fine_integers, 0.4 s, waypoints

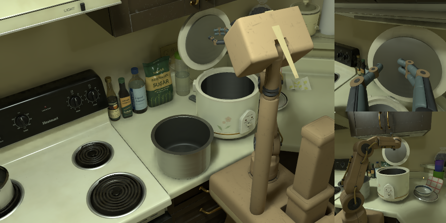R 507 -91 435, 94 34 -2, 34 -92 17, 30, tips 0 -22 122, 10 21 123, -10 23 124. Camera -679 805 1133, 71 -38 -59, -52 -85 -7
50735,-9112,43495,-20877,-5575,-21042,2952,0,-2186,12219,967,2109,12340,-967,2305,12398

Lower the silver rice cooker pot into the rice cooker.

41571,-6210,41951,-19555,-12413,-19855,2876,0,-2197,12256,967,2046,12336,-967,2136,12372
